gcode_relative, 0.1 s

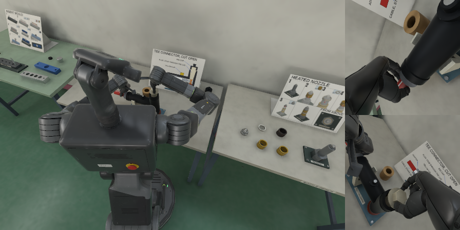R 452 -95 247, -1 0 -100, 99 17 -1, 18, tips 17 25 124, 17 70 125, 7 45 63, -10 43 56, -22 41 51. L 539 147 112, -1 46 -89, -91 36 20, 23, tips 15 -27 124, 21 -65 126, 4 -66 125, -13 -61 121, -27 -62 110. Base. Camera -331 -190 996, 61 -2 -79, 0 -100 3

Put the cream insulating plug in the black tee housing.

T1 G91 G1 X-0.3 Y-0.8 Z-0.2 A0.0 B0.0 C0.0 S3.3
T2 G91 G1 X0.0 Y0.0 Z0.0 A0.0 B0.0 C0.0 S8.6
